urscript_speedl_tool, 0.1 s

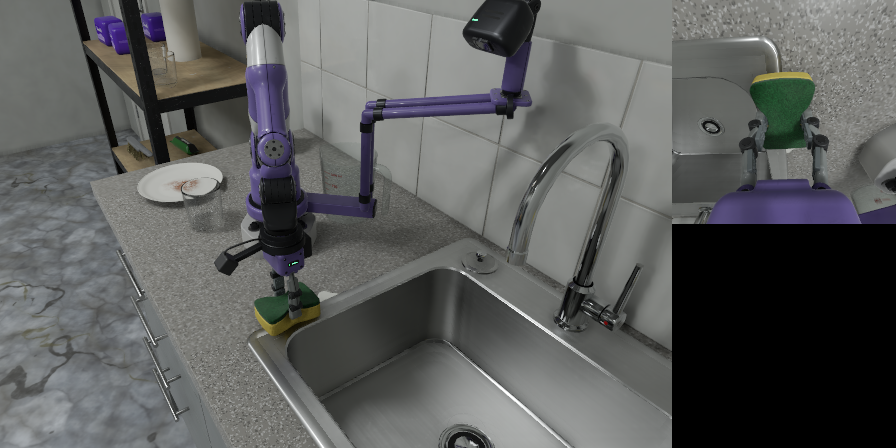R -85 548 622, 0 100 0, -55 0 83, 39. Camera 1491, -1 54 84, 100 1 0

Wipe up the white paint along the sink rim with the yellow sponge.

speedl(in_tool([-0.046, 0.004, 0.023, 0.00, 0.00, 0.00]), a=5)
rq_move(139)
